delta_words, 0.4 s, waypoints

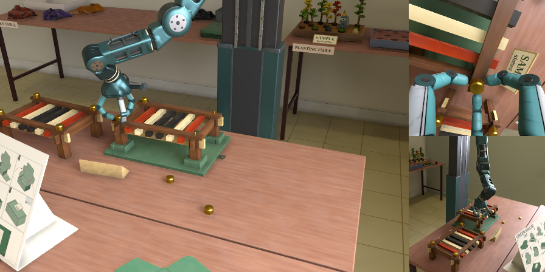R -286 601 1241, 0 100 -1, -57 -1 -82, 36, tips 0 -27 137, 23 13 136, -23 13 136. Base. Camera 1466, 0 47 88, 100 0 0

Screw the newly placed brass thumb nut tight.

R right 1 near 1 ccw 49 open 1t500500500i500500500m500500500 B500500500
